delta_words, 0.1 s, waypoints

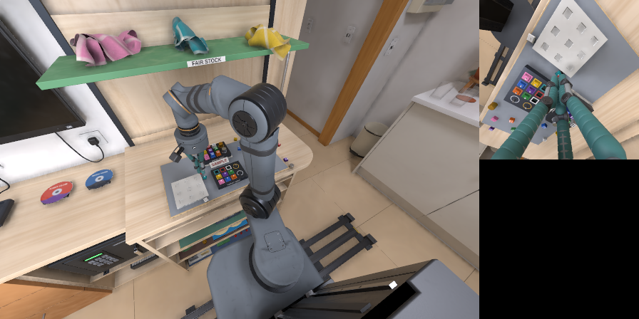R -155 508 404, 0 100 -1, -95 0 -30, 3. Base. Head -24 48. Camera 582, 0 74 67, 100 0 0

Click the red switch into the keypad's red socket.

R left 40 down 20 away 50 tipaway 0 close 3 B500500500 E501500
